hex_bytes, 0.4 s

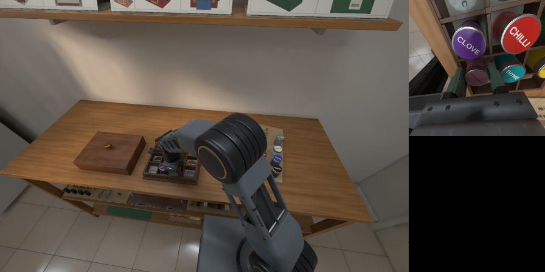R -130 623 353, 1 100 0, 13 0 99, 44. Base. Camera 1569, 0 75 66, 100 0 0

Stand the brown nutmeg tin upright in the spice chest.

7F380175E800800800699800800800
